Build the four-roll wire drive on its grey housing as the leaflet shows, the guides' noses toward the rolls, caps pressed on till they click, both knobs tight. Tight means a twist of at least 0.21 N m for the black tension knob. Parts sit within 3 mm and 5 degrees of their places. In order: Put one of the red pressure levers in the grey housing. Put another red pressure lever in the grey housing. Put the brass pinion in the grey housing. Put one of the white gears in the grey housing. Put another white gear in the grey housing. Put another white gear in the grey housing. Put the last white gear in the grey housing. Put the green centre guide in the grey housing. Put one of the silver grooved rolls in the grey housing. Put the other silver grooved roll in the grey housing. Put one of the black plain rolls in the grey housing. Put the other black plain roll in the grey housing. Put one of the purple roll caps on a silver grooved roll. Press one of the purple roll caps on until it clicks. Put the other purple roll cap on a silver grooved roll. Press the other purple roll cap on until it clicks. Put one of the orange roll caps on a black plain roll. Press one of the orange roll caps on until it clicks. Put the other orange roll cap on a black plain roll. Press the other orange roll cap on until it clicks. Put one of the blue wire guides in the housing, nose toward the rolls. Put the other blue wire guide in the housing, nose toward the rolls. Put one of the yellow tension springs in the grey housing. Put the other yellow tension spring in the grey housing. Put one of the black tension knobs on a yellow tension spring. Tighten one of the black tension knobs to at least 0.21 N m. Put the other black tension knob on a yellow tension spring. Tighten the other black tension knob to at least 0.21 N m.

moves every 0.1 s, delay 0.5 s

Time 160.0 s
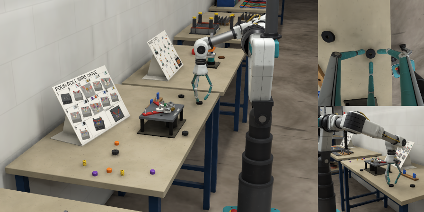C520 R554724880500600500557500418045t500471699i525515699m475515700e637619884

R500502498
R499505498
R499508498
R500508499
R501506499
R501503499
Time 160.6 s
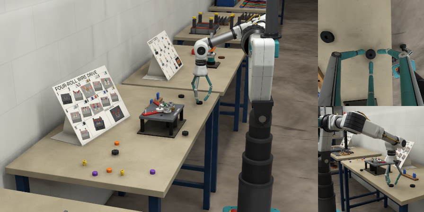C520 R554725880500600500557500418045t500471699i525515699m475515700e637619884

hold
hold
hold
Rt500505500i497498500m505497500
hold
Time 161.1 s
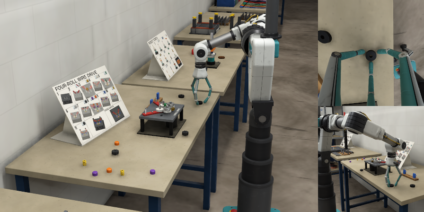C520 R554728879500600500557500418045t500471699i525515699m475515700e635619884

Rt500505500i497498500m504497500
Rt500505500i497498500m504497500
Rt500505500i497498500m505497500
Rt500499500i497498501m501500500
Rt500502499i499499500m503498499
Rt500507498i494496498m508495497
Rt500512497i489494496m514492495
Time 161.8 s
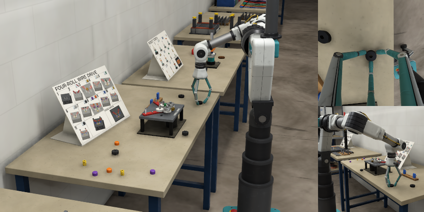C520 R554729879500600500557500418035t500477699i522513699m480512700e635619884

R500499499t500512497i487492496m515491495
R500496498t500509497i489494496m512492496
R499490496t500507498i491495497m510493497
R494483489500499501500
R487478479500497501500
R480475467500496500500
R473475458500495500500t500508498i489494497m511491496
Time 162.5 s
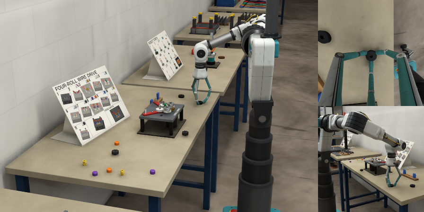C520 R554729879500600500557500418030t500479699i520511699m482511699e635619884

R469476452500494500500t500509498i488493496m513491496
R468477449500494500500t500511497i487492495m515490495
R467477448500494500500
R467477448500494500500m514491495
R467477448500494500500i487493496
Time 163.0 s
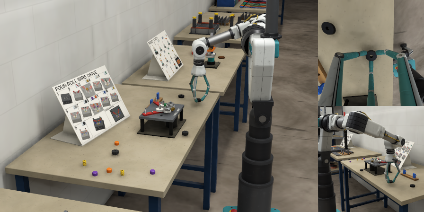C520 R550722873499600500559501419031t500479699i520512699m482511700e633619885

R468477448500494500500
R468477448500494500500e442497495
R468477448499494500500e443492492
R467477449499493500500e441492487
R468477449500493500500e443492485
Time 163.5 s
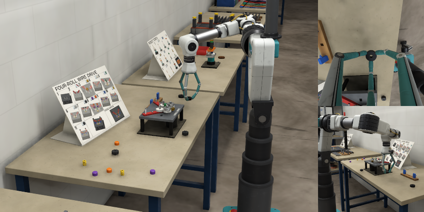C520 R535712851499600501566501425030t500479699i519511699m481511700e614620888

R469478450500494500500
R470479452500495500500
R474482456499495500500
R477486463500496501500
R483491471500497501500
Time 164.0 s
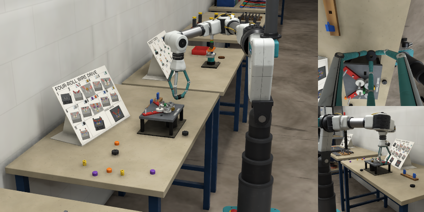C520 R519702828500600500573500432030t500479699i519511699m481511700e586618885

R488497479
R493502486
R497504493
R500503497
R501502499
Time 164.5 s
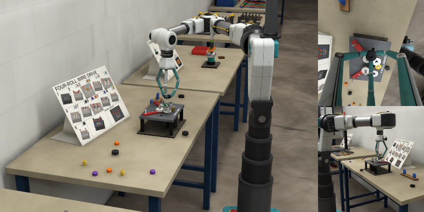C520 R506694808500600500579500438030t500479699i519511699m481511700e562615876

hold
hold
hold
hold
hold
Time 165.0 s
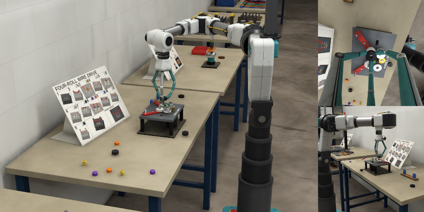C520 R502695802500600500579501439030t500479699i519511699m481511700e556615872

R500499499
R500501500
R500503500
R501504499
R501504499
R501504499i488492496
R501505499
R501505499
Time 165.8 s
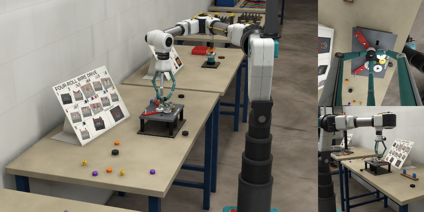C520 R502696803499600500579501439030t500479699i519511699m481511700e556616872

R501505499
R501504499
R501504499
R501504499
R501505499
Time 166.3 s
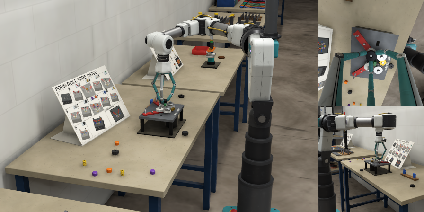C520 R502698803499600500579501439030t500479699i519511699m481511700e556617872

R501504499
hold
hold
R501501499t500508498i490494497m511493497
Rt500503499i497498499m504498499
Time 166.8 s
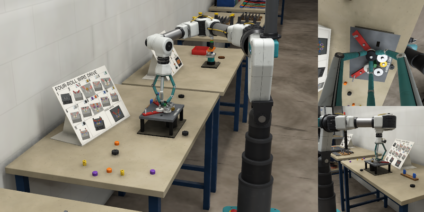C520 R502701803499600500579501439030t500479699i519511699m481511700e556618872

Rt500499500i501500500m499500500
R501500499t500499500i501501500m499501500
Rt500498500i501501500m498501500
R501497498t500498500i502501500m498501500
R501490498t500495500i504502500m495503500
R501481499m496502500
R502469502500501500500t500497500e505487502
R503462508500502500500
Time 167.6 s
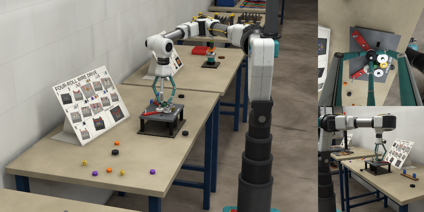C520 R502702803499600500579501439033t500477699i521512699m480512700e556619872

R507465524500504500500
R512477541500506500500
R515493554500507499500
R517505559500507500500
R517513561501507500500
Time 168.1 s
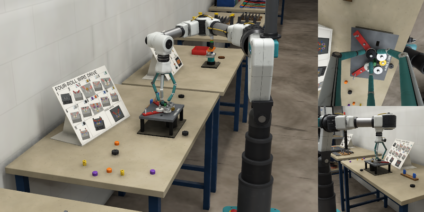C520 R502697803499600500579501439044t500472699i525514699m475514700e557616872

R517516561501507500500
R517518561501507500500
R516518561500507500500
R516518561501506500500
R516518561501506500500
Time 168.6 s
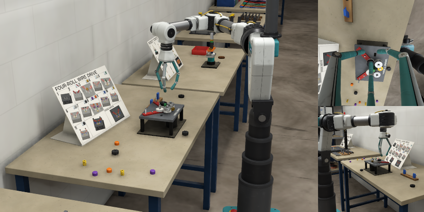C520 R507689821500600500574500432044t500472699i525514699m475514700e573614881

R517518560501507500500
R517518560500507500500
R517518561500507500500
R516518561501507500500
R517518561501507500500e520504500
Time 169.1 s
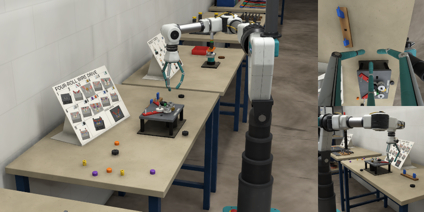C520 R514697850499600500566500425044t500472699i525514699m475514700e595618887

R517518560501507500500e515504500
R516519557501506501500e510504500
R514520551501506501500e504502500
R511522541501505501500e499502500
R509523530501504500500e495503500
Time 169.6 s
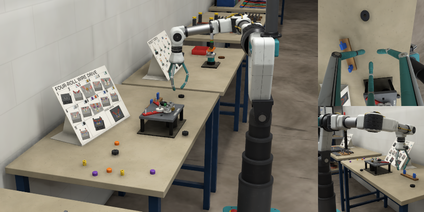C520 R521706878500600499558500418044t500472699i525514699m475514700e609618888

R506522518
R503518509
R501513503
R501508499
hold
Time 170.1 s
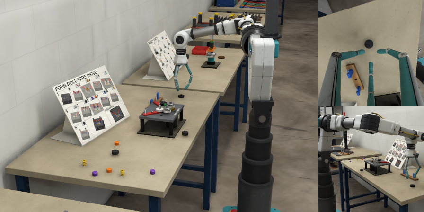C520 R528716903500600500549500413044t500472699i525514699m475514700e613620888

R501500498
R501499499
hold
hold
hold
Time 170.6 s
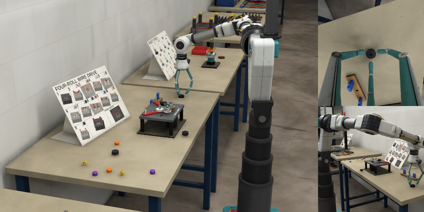C520 R529724908500600500548500412044t500472699i525514699m475514700e611621888

R501501498
R501504499
R501507499
R501508499
R501507498
R501504498
hold
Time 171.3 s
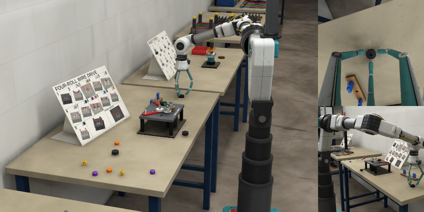C520 R529725908500600500548500412044t500472699i525514699m475514700e611621888

hold
hold
Rt500504500i496498500m505497499
hold
Rt500504500m504498500
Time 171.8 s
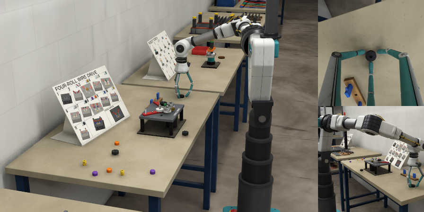C520 R529729908500600500548500412044t500472699i525514699m475514700e610621888

Rt500504500i497498500m504498500
Rt500504500i497498500
Rt500499500i497498500m499500500
Rt500503499i496498499m505497499
Rt500508498i491495497m510494497
Rm511494497
hold
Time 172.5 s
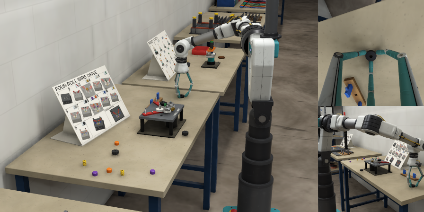C520 R529729908500600500548500412034t500476699i521512699m480512699e610621888

R501495498
R500489497
R498481489500497500500
R496476478500493500500
R493474464500489500500
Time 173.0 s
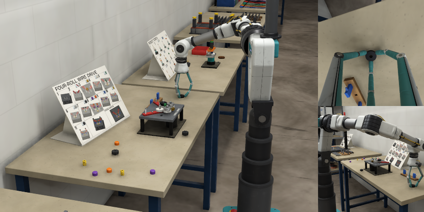C520 R529729908500600500548500412031t500478699i519511699m481511699e610621888

R490475452500487500500t500508498i489494497m511492496
R487477444500485500500t500510497i488494496m513491495
R485480441500484500500i487493496
R485481439500483500500
R486482439500484499500
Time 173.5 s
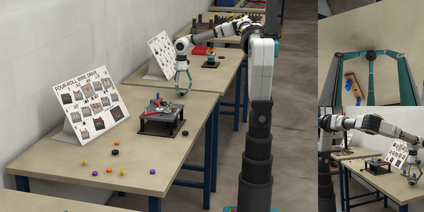C520 R528724905500600500551500414031t500478699i519511699m481511699e611621888

R486482439499484499500
R486482440499484500500
R486482439499483500500
R486481439500483500500e468499497
R486481439500483500500
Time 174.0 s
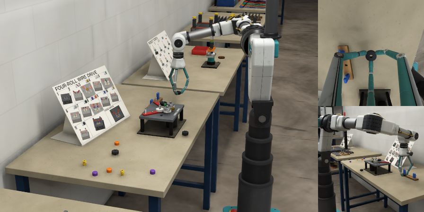C520 R522714881499600501569501428031t500478699i519511699m481511699e609620888

R485481440500484500500
R486482439500484499500
R486482439499484499500
R486482439499483500500
R486482440499484500500e455495483
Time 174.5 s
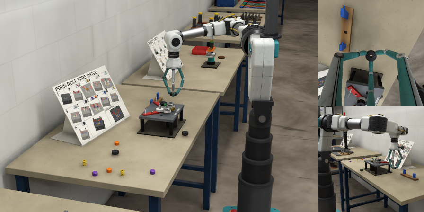C520 R515707854500600501586501448031t500478699i519511699m481511699e597621887

R486482440500484500500e455495481
R486482440500484500500e453494477
R486482441500484500500
R487485444500485500500
R488488450500487501500
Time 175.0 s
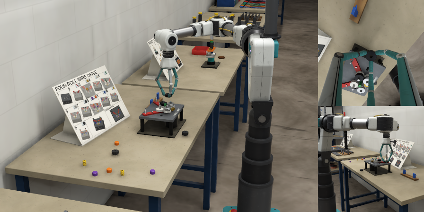C520 R508699827500600500596500472031t500478699i519511699m481511699e577621882

R491494457499489501500
R494502469499492500500
R497509482
R499512492
R501510497500500501500
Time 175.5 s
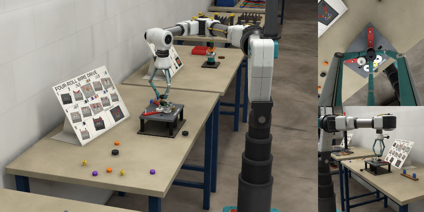C520 R501692801500600501600500497031t500478699i519511699m481511699e554618871

R501505499
R501502499
hold
hold
hold
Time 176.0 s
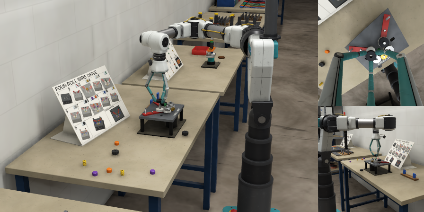C520 R498693788500600500600500508031t500478699i519511699m481511699e545620863

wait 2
R501499499
R501501499
R501503499
R502504499
R501505499
R501505499
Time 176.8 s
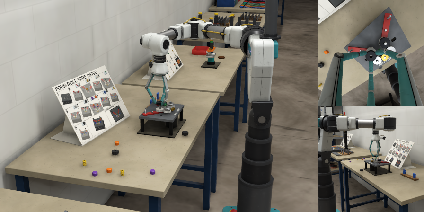C520 R498695788499600500600501508031t500478699i519511699m481511699e545620863

R501505499
R501504499
R501504499
R501504499
R501504499
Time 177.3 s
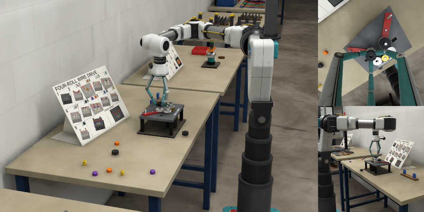C520 R498697788499600500600501508031t500478699i519511699m481511699e545621863

R501505499
R501504498
R501503498
hold
hold
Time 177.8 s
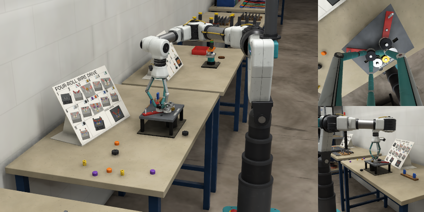C520 R498700788499600500600501508031t500478699i519511699m481511699e545622863

R501500499t500507498i490495497m510493497
R501501499t500502499i497498499m503498499
R501500499t500499500i501500500m499500500
Rt500499500i501501500m499501500
R501499499t500499500i501501500m499501500
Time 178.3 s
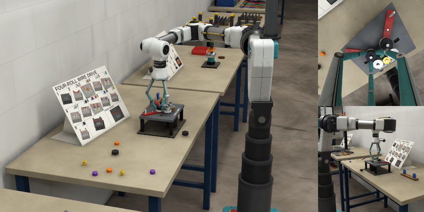C520 R498702788499600500600501508032t500478699i519511699m481511699e545623863

R501497499t500498500i502501500m498501500
R501494499t500497500i503501500m497502500
R501489499i502501500
R501482499
R501476499
R501475499t500499500
R501477499i501501500e501488500
R501483498m499501500
R501488499
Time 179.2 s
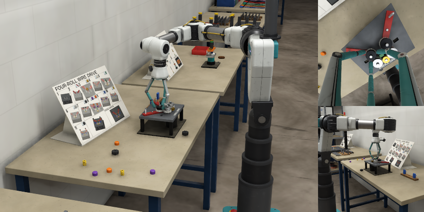C520 R498700788499600500600501508041t500473699i523513699m477513699e545623863

R501494499
hold
hold
hold
B500501500
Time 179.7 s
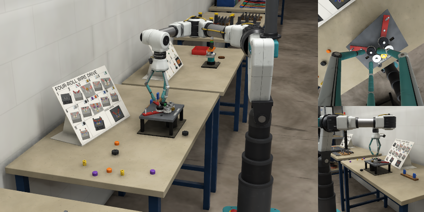C520 R498690788499600500600501508043t500472699i524514699m476514699e545618863

B502507500
B507518500
B512531500
B515543500
B518551500
B520555500
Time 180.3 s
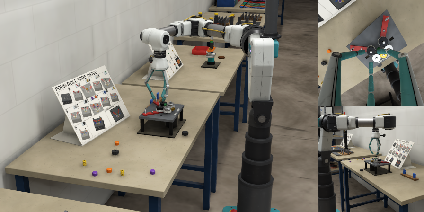C520 R498690788499600500600501508043t500472699i524514699m475514699e545617863

B521556500
B520555500
B519550500
R502499503500500500500 B516542500
B512532500
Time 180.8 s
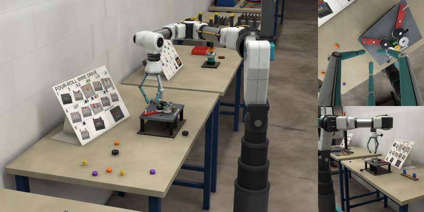C520 R490690771499600500600501508043t500472699i524514699m475514699e535617844

B508521500
hold
hold
hold
hold
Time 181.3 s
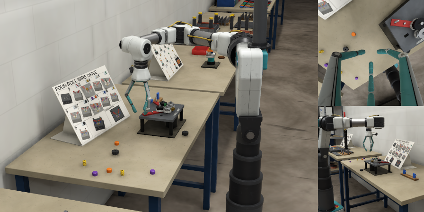C520 R477689742500600501600500508043t500472699i524514699m475514699e524617818

hold
hold
hold
hold
hold
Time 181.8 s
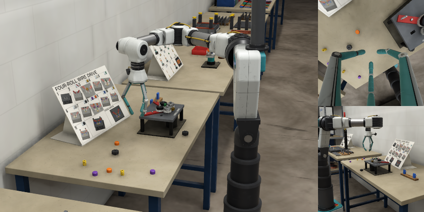C520 R475690738499600500600500508043t500472699i524514699m475514699e522617814

hold
R502497495500499500500t500501500i498499500m502499500
R504496489500496500500t500504500i496498500m504498500
R506501477500491500500i496498500m504498500
R509509466500487500500t500504500i496498500m504497500
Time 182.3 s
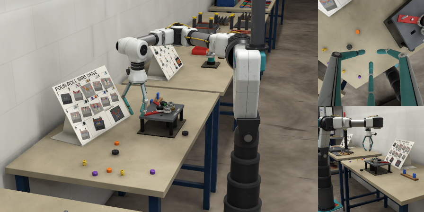C520 R474690737500600500600500508043t500472699i524514699m475514699e521617813

R512519455500482500500t500499500i500499500m501499500
R514524449500479500500t500504499i494496498m506496498
R515527446500476500500t500501500i499499500m501499500
R515528445500476500500i498499500m502499500
R515528444500476500500t500504499i494497498m507496498
R515528444500476500500t500499500i500500501m501500500e475514457
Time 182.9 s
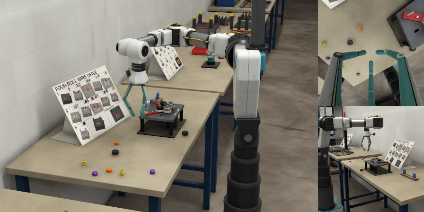C520 R476690731500600500599500517033t500477699i520512699m480512699e517618809

R515528445500476501500t500503499i496498499m504498499
R515528446500476501500t500499502i504502502m495503502
R514527448500477500500
R513525452499479500500
R511522458499483500500
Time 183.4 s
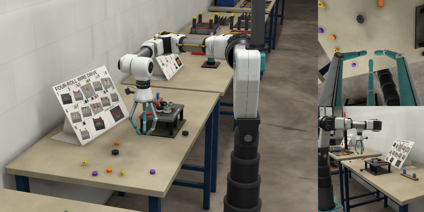C520 R482703708500600501586500550024t500479698i515509698m485508698e504625792

R510519466499487500500
R507516476500492501500
R505514484
R503510491
R502507496
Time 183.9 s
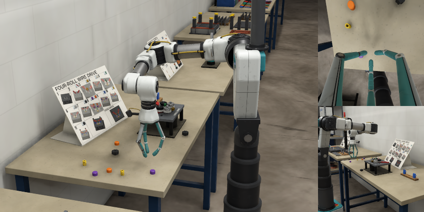C520 R488716684500600501562499578028t500479700i517510700m483510699e495632770

R501504499
hold
hold
hold
hold
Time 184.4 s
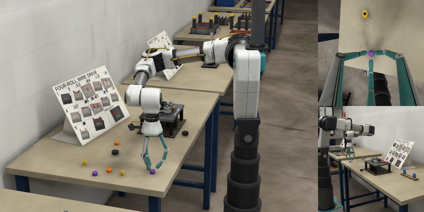C520 R491723673499600501552500585028t500479700i518510700m482510699e493636760

hold
R501500499
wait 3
R502501500499500499500
R502502501
R502505502
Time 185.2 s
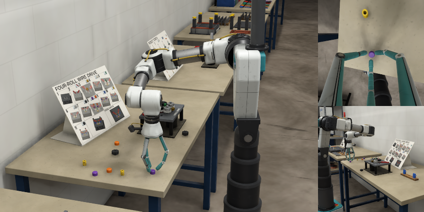C520 R491724673499600501552500585028t500479700i518510700m482510699e493637760

R501508501
R501508500
R501505499
hold
hold
hold
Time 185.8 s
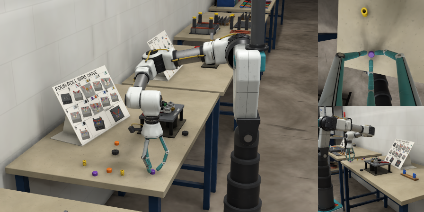C520 R491726674500600500552500585028t500479700i518510700m482510699e493638761

Rt500506500i495497500m504497500
hold
Rt500507500i495497500m504498500
Rt500502500i499500500m501500500
Rt500505498i494496498m506497498
Rt500509496i488493495m511493496
